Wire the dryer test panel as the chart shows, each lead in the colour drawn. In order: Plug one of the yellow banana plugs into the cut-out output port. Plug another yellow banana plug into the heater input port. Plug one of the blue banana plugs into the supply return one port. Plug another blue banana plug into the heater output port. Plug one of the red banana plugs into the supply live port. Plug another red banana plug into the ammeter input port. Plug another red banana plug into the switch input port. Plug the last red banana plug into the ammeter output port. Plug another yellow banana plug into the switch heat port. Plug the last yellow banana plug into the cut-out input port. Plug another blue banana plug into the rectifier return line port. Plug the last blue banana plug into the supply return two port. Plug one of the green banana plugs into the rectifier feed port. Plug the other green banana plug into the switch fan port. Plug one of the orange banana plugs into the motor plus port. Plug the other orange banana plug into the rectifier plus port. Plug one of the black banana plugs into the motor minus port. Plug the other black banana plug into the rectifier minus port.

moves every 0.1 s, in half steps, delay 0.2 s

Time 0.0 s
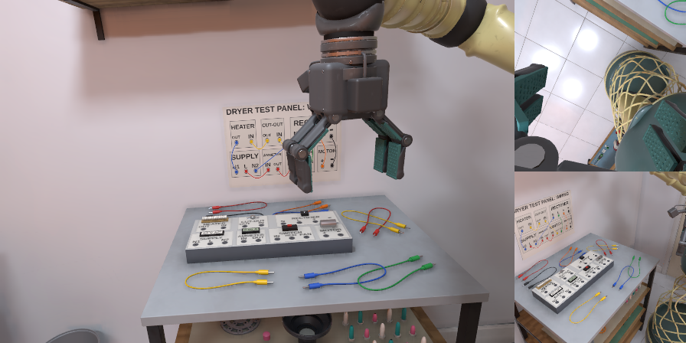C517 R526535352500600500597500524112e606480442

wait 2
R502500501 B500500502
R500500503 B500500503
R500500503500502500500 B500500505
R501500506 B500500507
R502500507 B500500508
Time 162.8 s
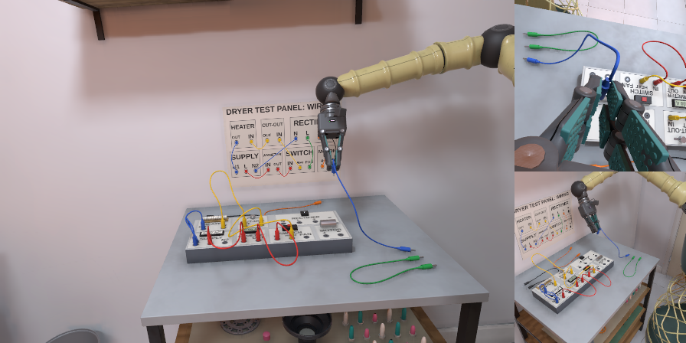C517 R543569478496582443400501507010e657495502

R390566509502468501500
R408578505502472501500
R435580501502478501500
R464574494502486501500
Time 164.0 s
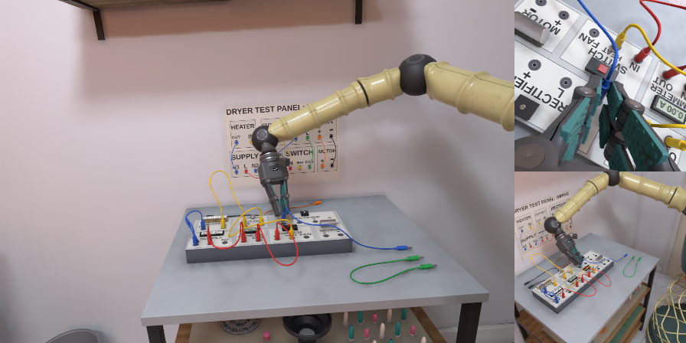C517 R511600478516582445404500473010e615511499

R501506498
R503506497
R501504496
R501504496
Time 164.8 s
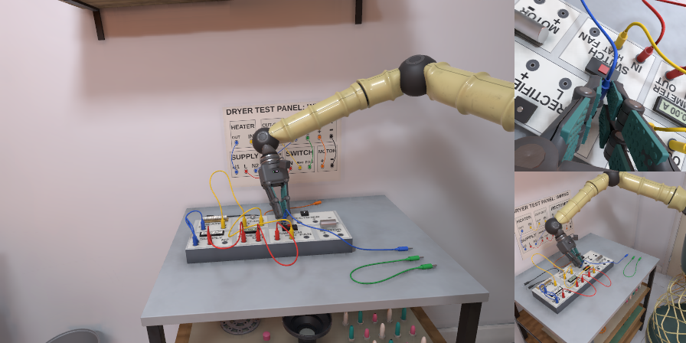C517 R512602477515582445404500473010e615512499

hold
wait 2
R500500503513500506500
R498496506526500509500
R498494509532500508500
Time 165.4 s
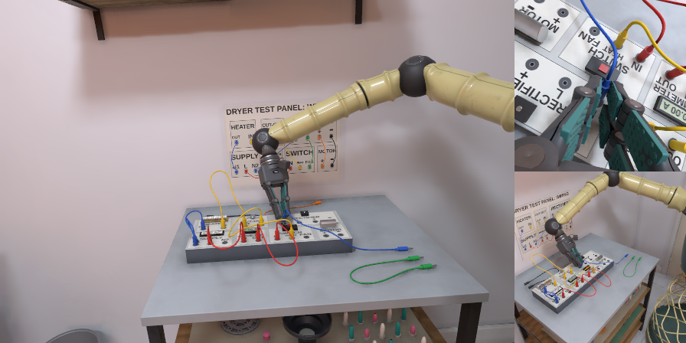C517 R512602477515582445404500473010e615510499

R498494509531500507500
R498494509529500508500
R498494509531500510500
R498494506531500510500
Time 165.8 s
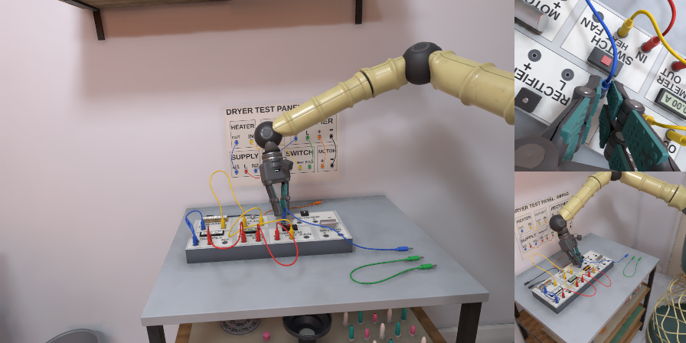C517 R511601479510593465404500473010e617499496

R497494503531500510500
R499492502532500508500
R500492500532500508500
R500492497529500508500
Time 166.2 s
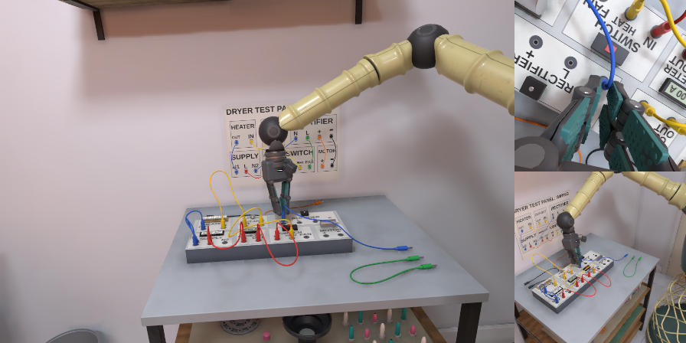C517 R511600480503599487404499472010e617487491

R501494496528500507500e490454468
R501500498519500505500
R500508500
R499516502
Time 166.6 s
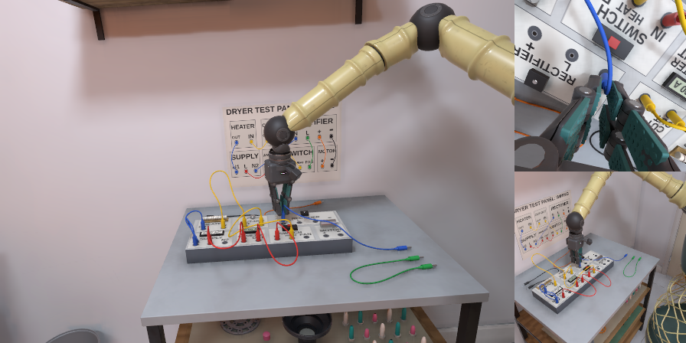C517 R511599479497600509404499472010e615478485

R499518502
R500518500
R503520500
R503518500
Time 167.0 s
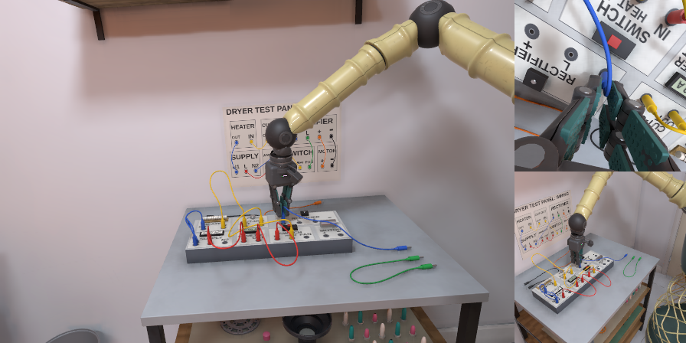C517 R511601480497599509404499473010e614479485

hold
hold
R500508500
R500504500501500498515
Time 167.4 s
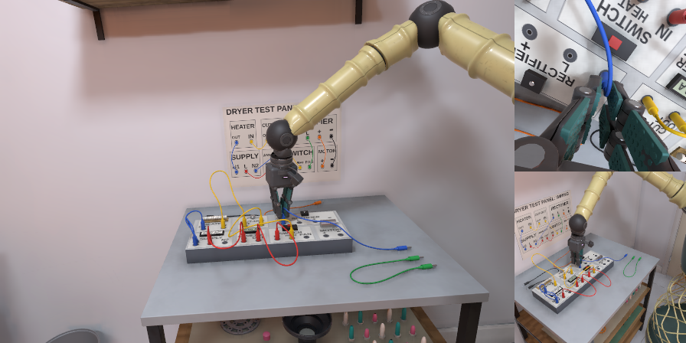C517 R511601480496599509404499473010e614479485

hold
R500502500
hold
R501494498
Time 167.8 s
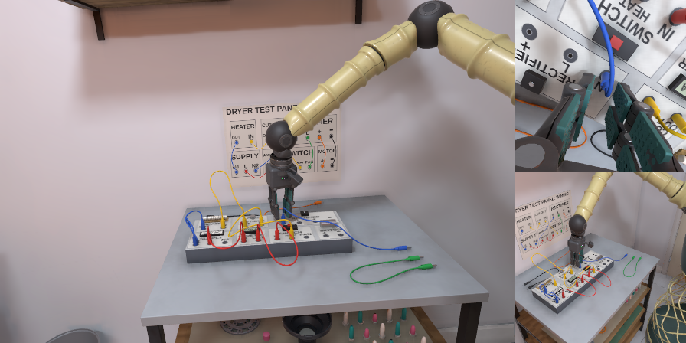C517 R511602480497599510404500473025e613479484

R501480498
R504458498500502500505
R515428494503514500500e531456484
R533408488507526501508e541434472
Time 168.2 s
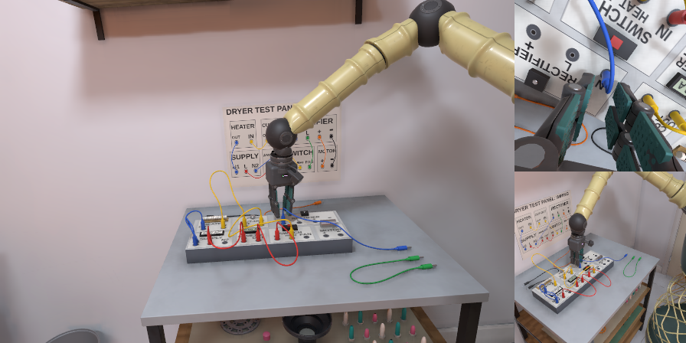C517 R512597480497599510404500473025e615476484

R563420476512542502500e548416457
R593448468516556500500e547410443
R607472461515562497500e536414434
R609484457517564495500e521420430
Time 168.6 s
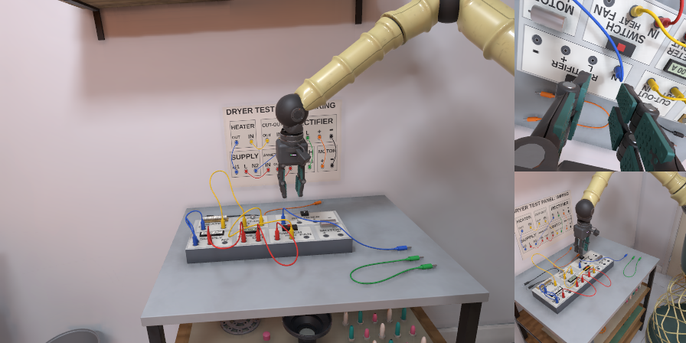C517 R525582475500598519400499502033e625460475

R611494456516564493500e511430429
R609498457515564491500e503440430
R609500457514564489500e497448433
R609502457513564487500
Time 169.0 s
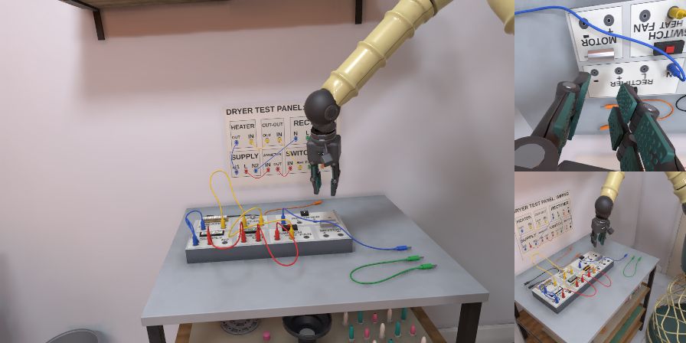C517 R548579466513595527412499548033e629444460

R609510457511564486500
R607518458510564485500
R596538462507564482500e464498478
R583562467505562481500e445518501
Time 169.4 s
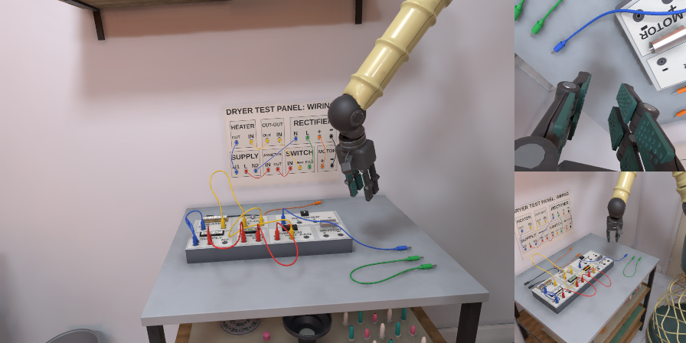C517 R572581457534591524444499583033e628435447

R565584473504556483500e425538519
R548592479503546487500e419550527
R530576486502532491500e436546528
R519550492499520494500e460534521
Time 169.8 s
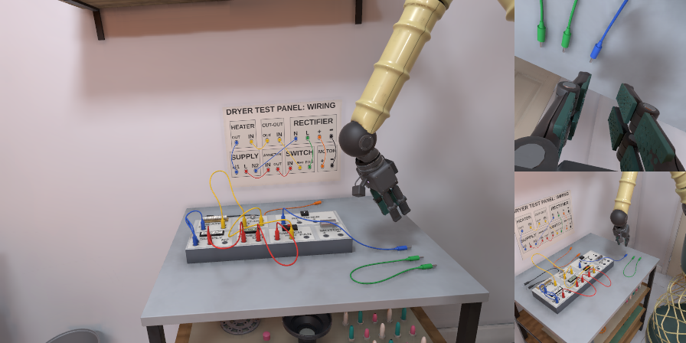C517 R587598451551585510481500598033e614442450

R509524495500510497500e483518512
Re495506503
R500500500
hold
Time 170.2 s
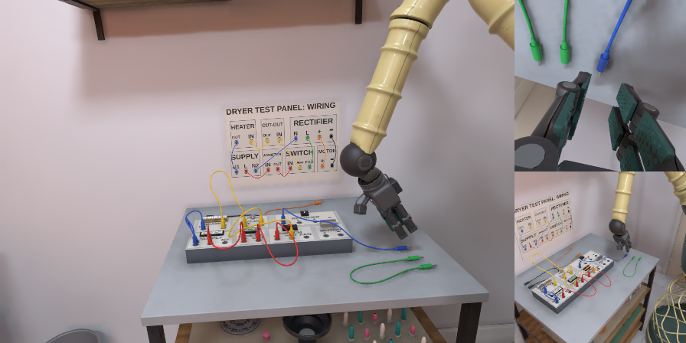C517 R589605450554584505491500600033e608447452

hold
hold
R499512494500500500496
R500526490500500500491
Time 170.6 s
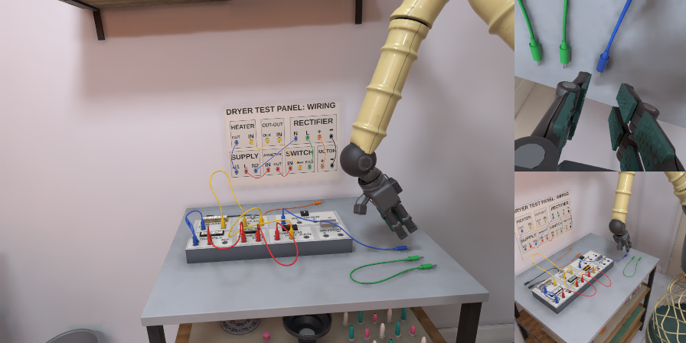C517 R589605450554584505491500600033e608447453

R499534492
R501536493
R501530496
R500522497
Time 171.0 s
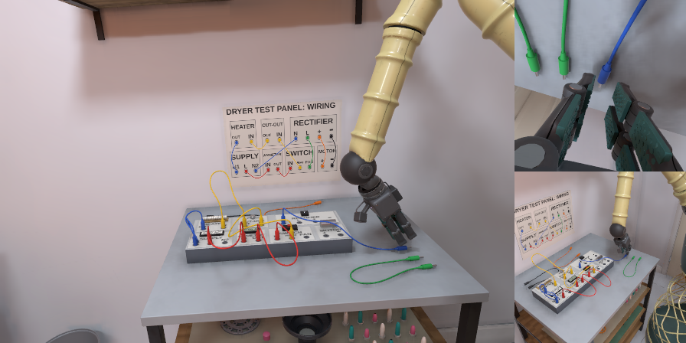C517 R589611448554584505491500600024e602451453

R500516497
R500514497
R498508499
R498506499499500502490
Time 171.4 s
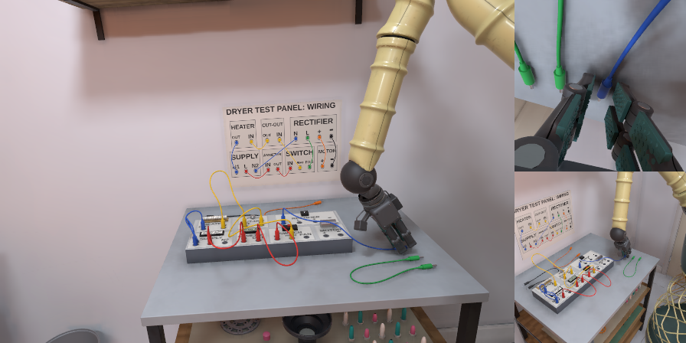C517 R589615448554584505491500600024e598454453

R500506500499500502490
R500506500500500500490
R501506498500500500492
R501506498500500500493
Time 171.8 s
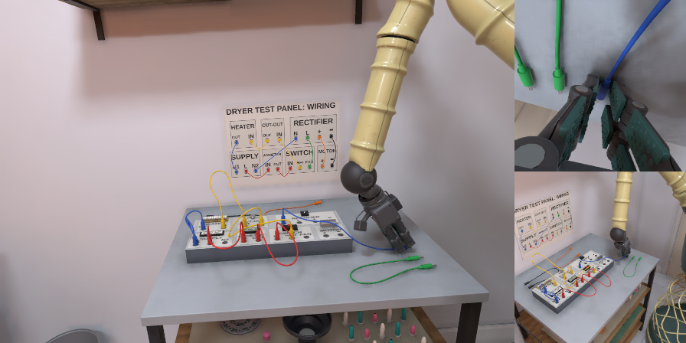C517 R589615448554584505491500600014e598454453

R500504500498500499495
R500502500498500499495
R500492500500500500495
R500476500e524484499
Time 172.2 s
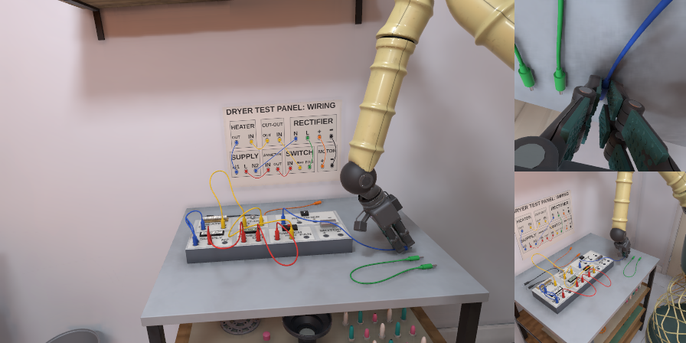C517 R589615448554584505491501600010e598454454

R501456498e541470497
R503446500
R501452498
R500466497
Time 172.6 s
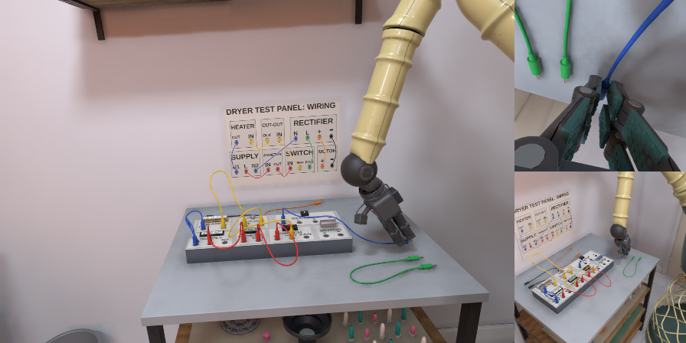C517 R589607448554584505491500600010e605448452

R498484499
R500496500
hold
hold
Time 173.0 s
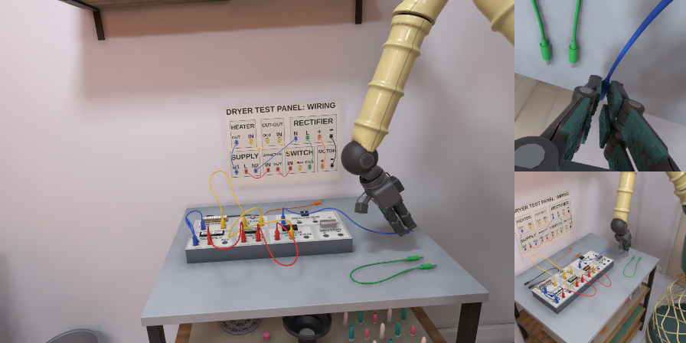C517 R589603448554584505491500600010e609445451

hold
Re518510525
Re533520548
Re537526556
Re537528556
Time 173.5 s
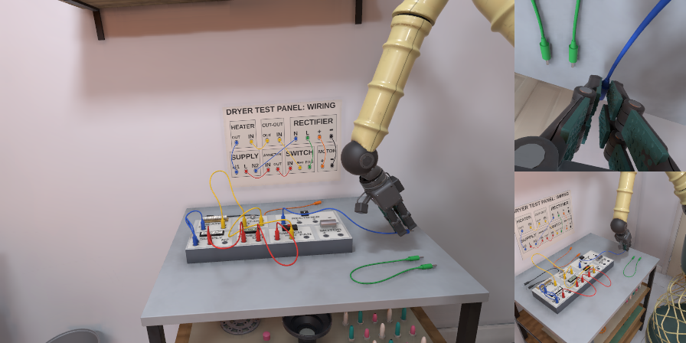C517 R589603447554584505491500600010e612447456

Re537530553
Re537534553
Re537536553
Re536538550
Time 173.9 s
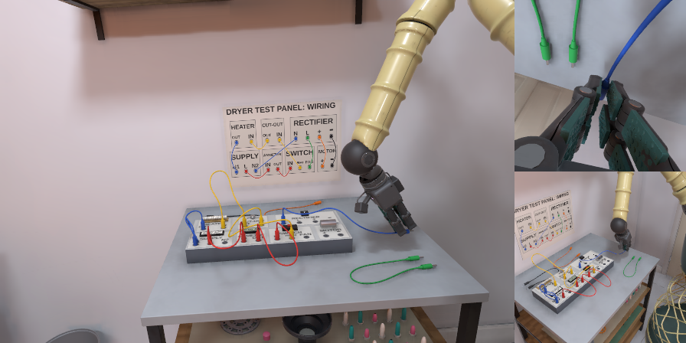C517 R589603448554584505491500600010e621454468

Re535540549
R497490500499502502500e536528535
R490472502499506504500e538502513
R481446505499510507500e549480496
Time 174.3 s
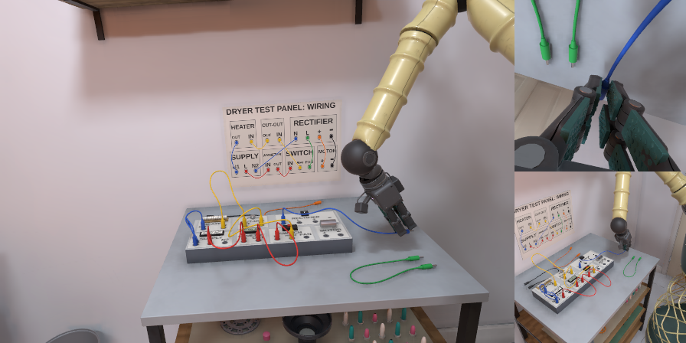C517 R589602448554584505491500600010e629461477

R470420509501514511500e567468487
R456404510500520516500e574466482
R444402511500524518500e566468482
R429408514501528521500e549472481
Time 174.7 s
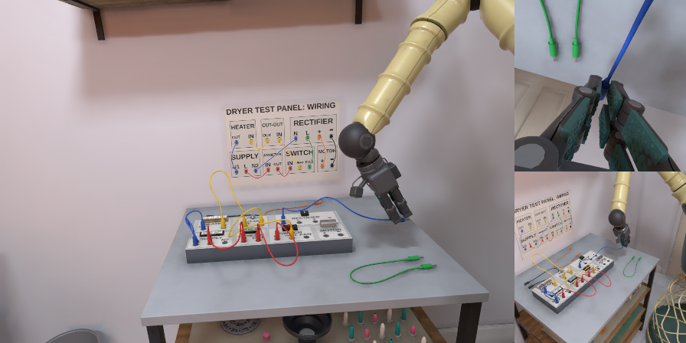C517 R584589449548588500500500600010e642455475

R418418516502530523500e529478483
R408428515504532524500e511482483
R403438514507532523500e498482480
R401446515508532525500
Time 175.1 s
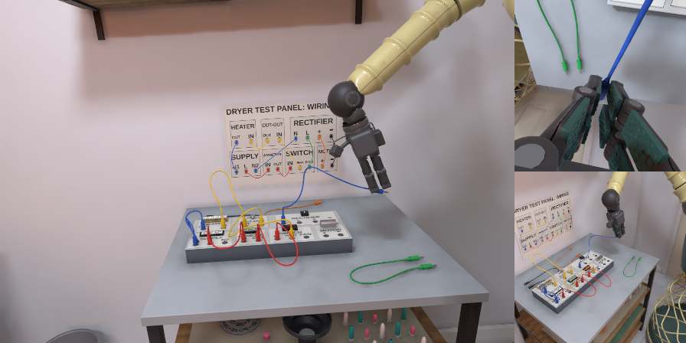C517 R568570452532594493521500598010e649450471

R396448514508534525500
R392452513511534524500e467474468
R387458509513534526500e456474462
R383468505515536525500e443472453
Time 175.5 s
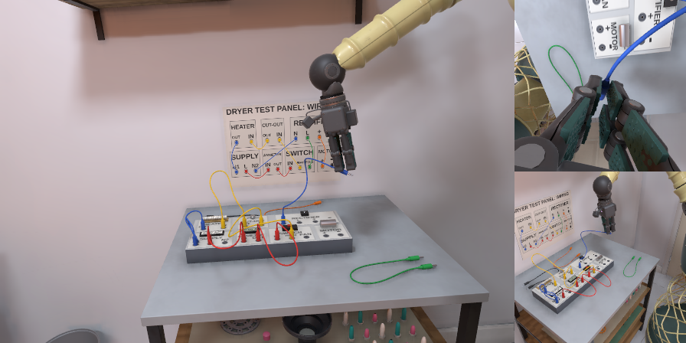C517 R546558456514599493544500590010e644445465

R378480504518536525500e426472445
R378494501519536524500e412472434
R378506498521536522500e399474421
R379514494524536522500e390480408
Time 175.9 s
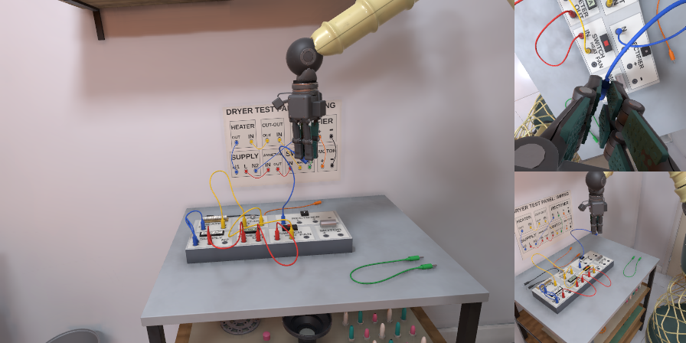C517 R521551457496600503566500575010e628440454

R380520490525536520500e382488394
R386530488525534517500e379502399
R397544484526534516500e386522425
R417550482523530513500e402530443
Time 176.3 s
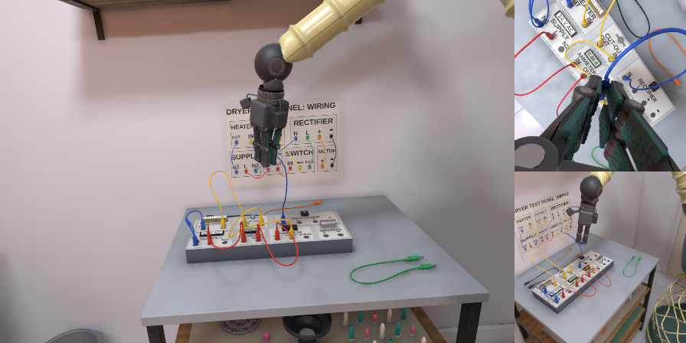C517 R495555456486597522584500554010e603438434

R447544483515520510500e428524446
R471536484511512506500e448514447
R483534486509510505500e455512451
R480548484512512504500e444518442
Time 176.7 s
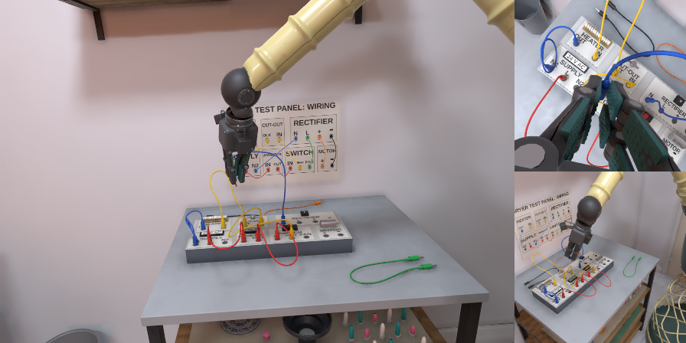C517 R480564453485591538593500537010e587443423

R472574477515518504500e425536437
R471592476517520504500e419556457
R478602480516520503500e425568491
R486598489512516504500e440570520
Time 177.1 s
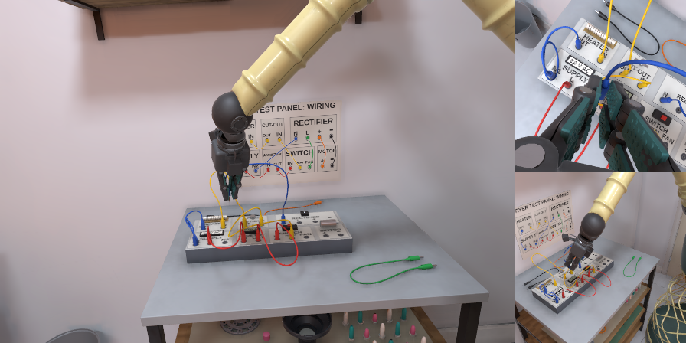C517 R475576449487587547596500527010e572451412

R490582500507510503500e457564543
R493562505506506502500e474554554
R498540509e488538547
R498524509e493522525
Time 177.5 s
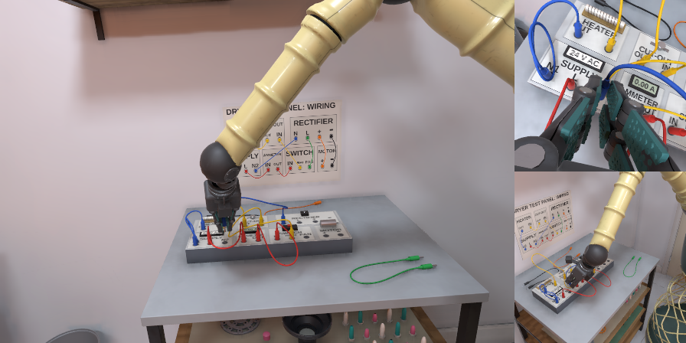C517 R472596447491583555599500516010e562465420

hold
hold
hold
hold
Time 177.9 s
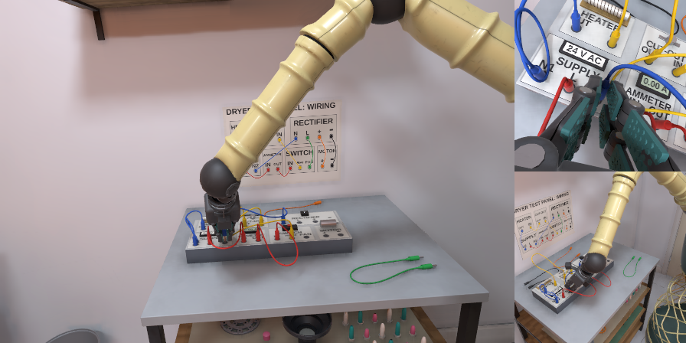C517 R471600448491582556599500516010e561467423

R499504504
R498508506
R498508506
R498506506
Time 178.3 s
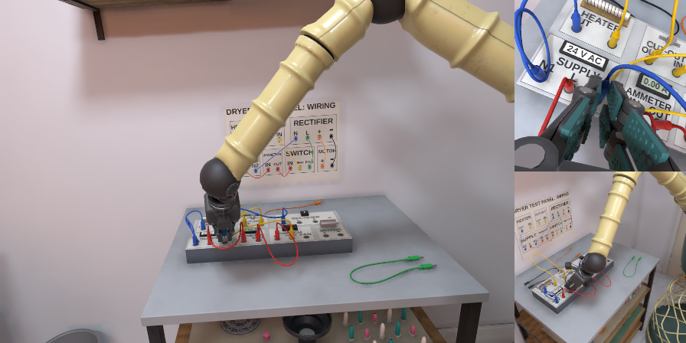C517 R471601449491582556599500516010e561468424

R499504504
R500504503
R500506500e501506511
R500508497e500512518
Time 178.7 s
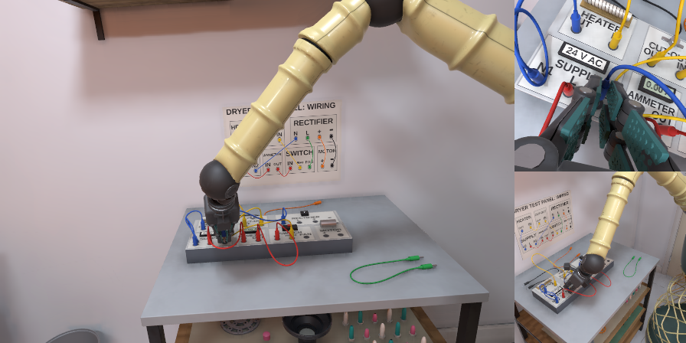C517 R470602450491582556599500516010e560469424

Re500510516
R500504500
hold
hold
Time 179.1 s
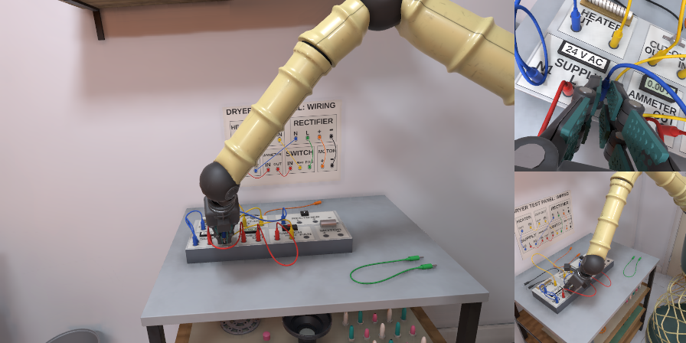C517 R470602450491582556599500516010e561470426

hold
R501500496487500497500
R501496493473500496500
R502494494467500496500
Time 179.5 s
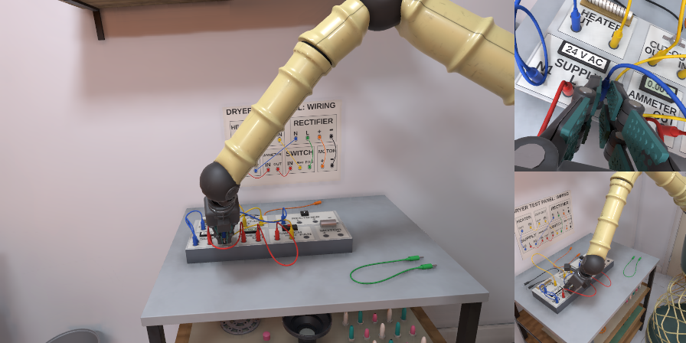C517 R470602450491584554599500516010e562470429

R502494494467500496500
R502496491468498495500
R502496491468498495500
R501498493468500495500e531540576
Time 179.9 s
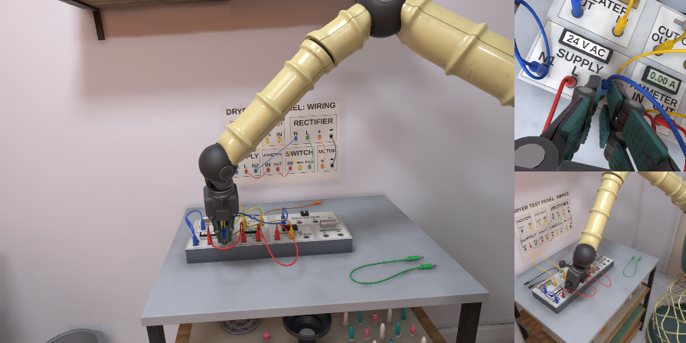C517 R471601448494594533599501516010e569474445

R502498494467500493500
R501498496467500493500
R500496500467500496500
R499498502467500496500
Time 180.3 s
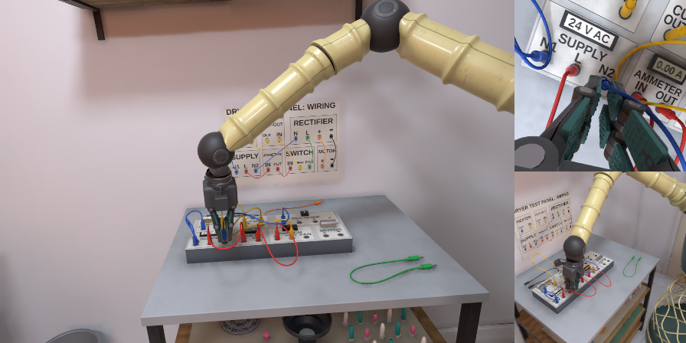C517 R471600447498599510599500516010e575482460

R499498504468500495500
R499504502480500496500
R498512499
R498516496e496514505
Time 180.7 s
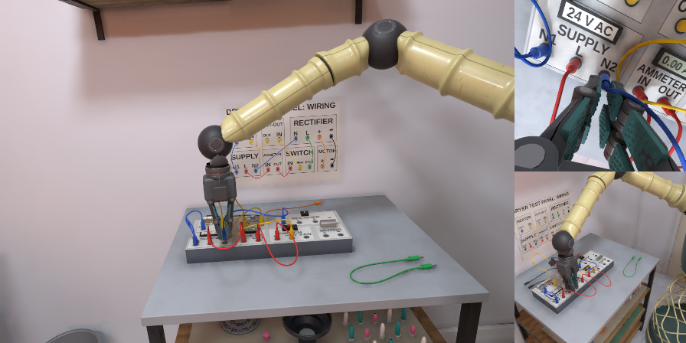C517 R471599448501599490599500516010e579491469

R498518496e496514505
R498522499
R500522500
R500518500
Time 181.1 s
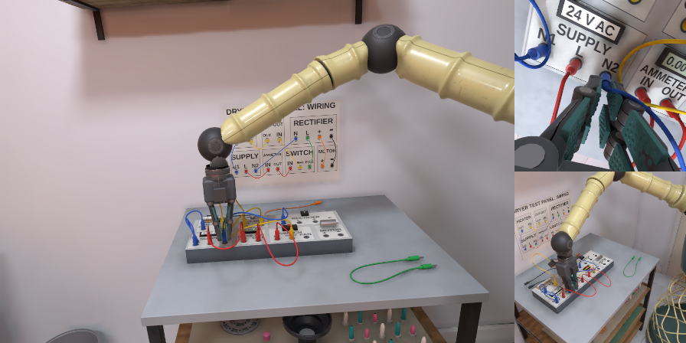C517 R471601448501599490599501516010e578493470

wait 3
R500510500
R500506500498500499515
hold
R500504500
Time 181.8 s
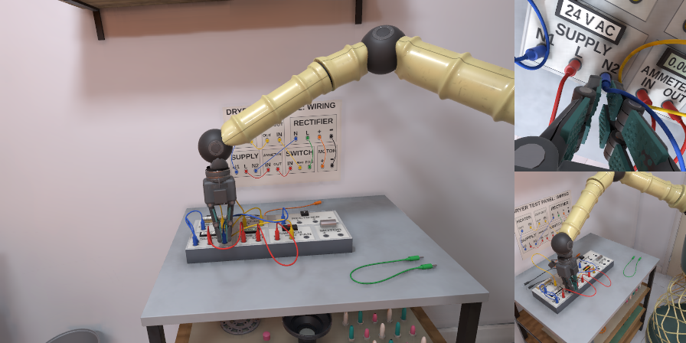C517 R471601448501599490599501516010e578493470

hold
R500494500
R500480500
R503458500500498500500
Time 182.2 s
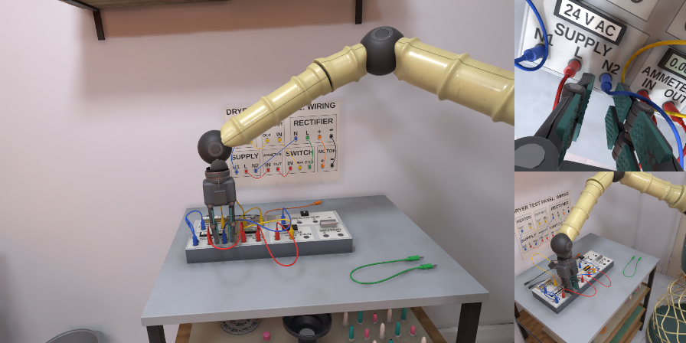C517 R471602448501599489599500516025e578493470

R513426497498492499500e527468504
R525400495496486499506e541460510
R539388493494480498500e553454514
R552388490494474498508e560454518
